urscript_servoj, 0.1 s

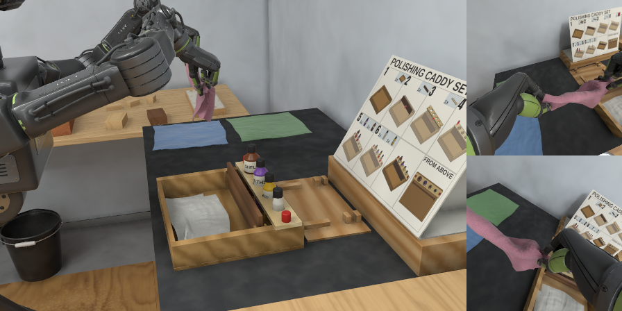R joints 108 7 -86 87 73 -80 85, 503 107 262, -1 20 -98, 100 4 -1, 0, tips 15 38 125, 17 52 126, 6 45 63, -10 43 56, -22 42 51. L joints 67 63 -27 98 -91 87 -141, 494 312 300, -1 -50 -86, -100 0 1, 0, tips 15 -38 125, 17 -52 126, 6 -45 63, -10 -43 56, -22 -42 51. Torso joints 370. Base. Camera 332 -1124 591, 18 91 -39, 98 -21 -5
servoj([1.8898, 0.1243, -1.4942, 1.5271, 1.2782, -1.4037, 1.4808]) # right
rq_move(255) # right
set_thumb([0.015, 0.038, 0.125]) # right
set_index([0.017, 0.052, 0.126]) # right
set_middle([0.006, 0.045, 0.063]) # right
set_ring([-0.010, 0.043, 0.056]) # right
set_little([-0.022, 0.042, 0.051]) # right
servoj([1.1716, 1.1026, -0.4694, 1.7068, -1.5893, 1.5227, -2.4658]) # left
rq_move(255) # left
set_thumb([0.015, -0.038, 0.125]) # left
set_index([0.017, -0.052, 0.126]) # left
set_middle([0.006, -0.045, 0.063]) # left
set_ring([-0.010, -0.043, 0.056]) # left
set_little([-0.022, -0.042, 0.051]) # left
set_torso([0.370])
set_base([0.000, 0.000, 0.0000])

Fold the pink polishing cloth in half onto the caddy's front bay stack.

servoj([1.8757, 0.1374, -1.4978, 1.5477, 1.2631, -1.3917, 1.4954]) # right
set_thumb([0.016, 0.051, 0.121]) # right
set_index([0.019, 0.039, 0.121]) # right
set_ring([-0.011, 0.042, 0.056]) # right
servoj([1.2787, 1.0524, -0.5150, 1.6997, -1.6482, 1.6065, -2.4502]) # left
set_thumb([0.016, -0.052, 0.120]) # left
set_index([0.019, -0.039, 0.121]) # left
set_middle([0.006, -0.045, 0.062]) # left
set_little([-0.021, -0.041, 0.051]) # left
set_base([0.000, 0.000, -0.0001])
